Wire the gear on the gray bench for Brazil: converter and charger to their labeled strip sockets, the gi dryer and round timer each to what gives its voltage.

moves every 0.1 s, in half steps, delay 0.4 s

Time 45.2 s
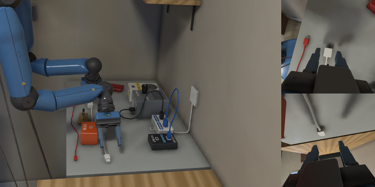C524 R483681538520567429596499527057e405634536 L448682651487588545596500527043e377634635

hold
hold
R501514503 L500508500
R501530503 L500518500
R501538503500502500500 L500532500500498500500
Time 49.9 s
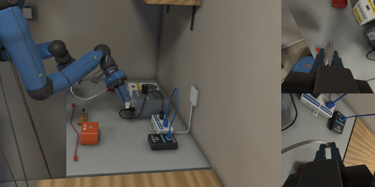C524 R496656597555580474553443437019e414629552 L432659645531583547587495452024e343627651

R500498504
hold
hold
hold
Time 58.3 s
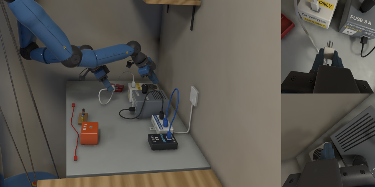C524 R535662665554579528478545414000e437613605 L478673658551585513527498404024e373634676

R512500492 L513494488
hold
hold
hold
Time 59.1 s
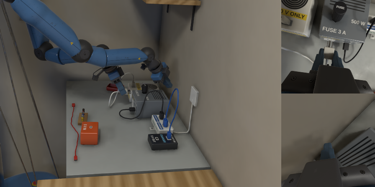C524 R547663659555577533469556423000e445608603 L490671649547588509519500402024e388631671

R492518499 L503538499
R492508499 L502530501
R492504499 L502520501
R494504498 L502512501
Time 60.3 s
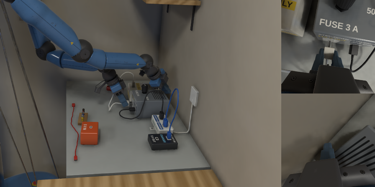C524 R546671659556576533469556423000e445607603 L493687649546589509519500402024e391630670

R488510498 L537500505
R486512497 L542500507501500492500
L542500507
hold
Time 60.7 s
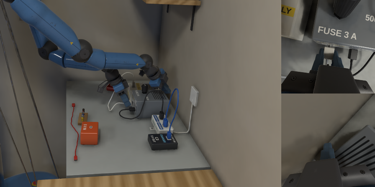C524 R546671658557575533470557423000e445607603 L496687649547588509519500402024e394630669

hold
L532500506
R490514498 L522500504
R492512499 L513500500501500496500
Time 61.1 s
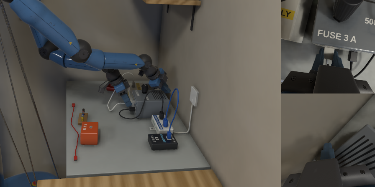C524 R546671658558575533470557424000e444608603 L497687650547588509519500402024e395629669

R494512498 L506498500501500498500
L504498500500500500500
hold
R496510499 L504498500
hold
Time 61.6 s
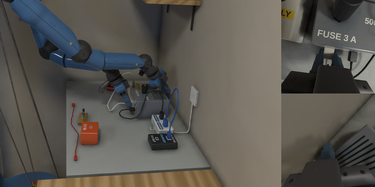C524 R546671658557575533470557423000e444608602 L497687650547588509519500402024e395629669

hold
R494512498499500502500 L515500501499502497500
L522500504500502494500
R493514497 L532500506501500492500
R491516497 L540500506
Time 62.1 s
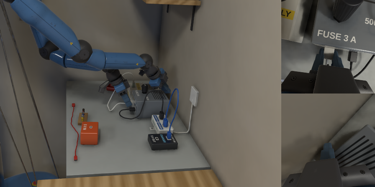C524 R546671658556576533469556423000e444608603 L497687650547588509519500402024e395629669

L542500507
L542500507502500490500
hold
L540500506502500490500
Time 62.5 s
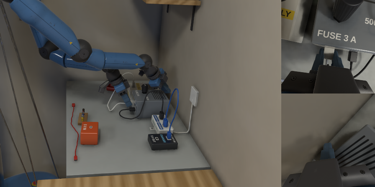C524 R546671658558575534470557424000e444608603 L498687650547588509519500402024e395629669

R492516499 L528500504501500492500
R494514498 L516500502500500494500
R496512499 L510500502499500497500
L506500500500500500500
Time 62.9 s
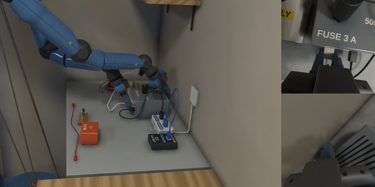C524 R546671658558574534470558424000e444608603 L498687650546588509519500402024e396629669

hold
hold
L506500500500500500513
hold
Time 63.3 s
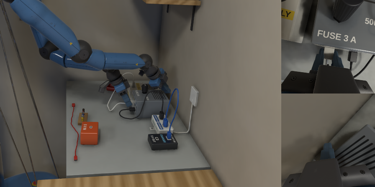C524 R546671658556575533469557424000e444608603 L498687650546588509519500402024e395629669

hold
hold
hold
hold
L500498500
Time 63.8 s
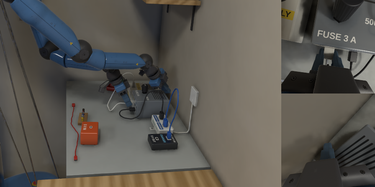C524 R546671658556576533469557423000e444608603 L498687650546588509519500402031e395629669

R498506499 L494486498
R498498499 L486472497
R501486498 L474452495
R503472499 L463432495
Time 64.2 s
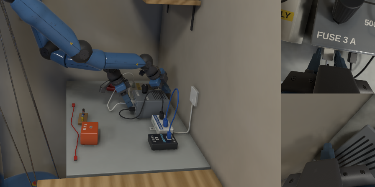C524 R546671658556576533469556423000e444608603 L498687650546588509519500402037e396629669

R504464501 L456420492
R502464501 L454416491
R503464499 L455414494498500499500
R498464493501500503500 L456416497
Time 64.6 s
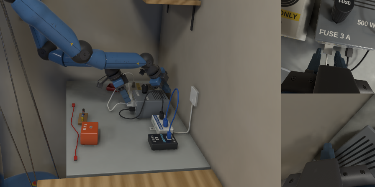C524 R546668658555577533469556423000e444608602 L493677649546588509519500402037e391631670

R485456488 L451420501498500499500
R470448484504498501500 L444426503
R452444486502498501500 L440440495
R443446492 L443454487502500501500
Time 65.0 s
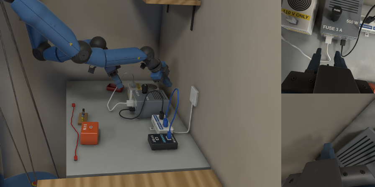C524 R546660658555577533468556423000e443609602 L483658647547588508519499402037e385632671

R452458502498502499500 L459466483
R468476505497502497500 L478480483503500503500
R485492505 L493492491
R497500503 L500498496
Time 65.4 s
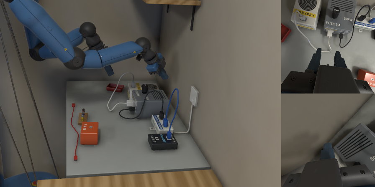C524 R537648655554577535469556424000e436616598 L470644646547588507519498402037e381633672

hold
hold
hold
B498495500
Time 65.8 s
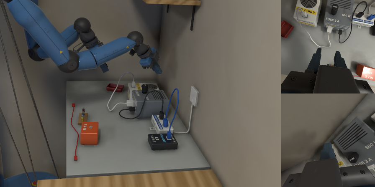C524 R533645656556576533469556423000e432618598 L467641644546588509519500402037e381633671

B494487500
B490478500
B486470499
B483463499
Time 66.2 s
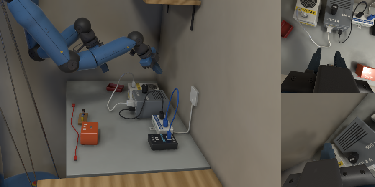C524 R533645655556576533469556423000e432618597 L467641644546588508519500402037e381633670

B481459499
B481457499
B481458499
B482460499
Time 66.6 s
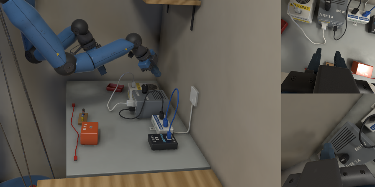C524 R530645642556576533469556423000e429618584 L464641630546588508518500402037e378633656

B483464499
B486469500
B489477500
B493485500
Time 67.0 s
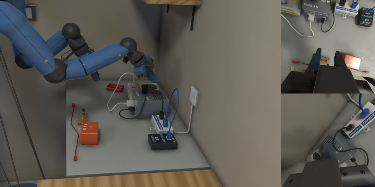C524 R525645620556576533469556423000e424618563 L459641609546588509518500402037e373633636

hold
hold
hold
hold
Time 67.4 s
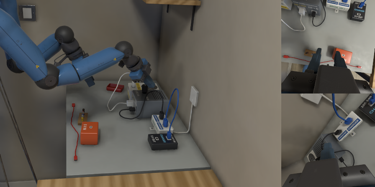C524 R522645607556576533469556424000e421618551 L456641596546588509518500402037e371633624

hold
hold
hold
hold
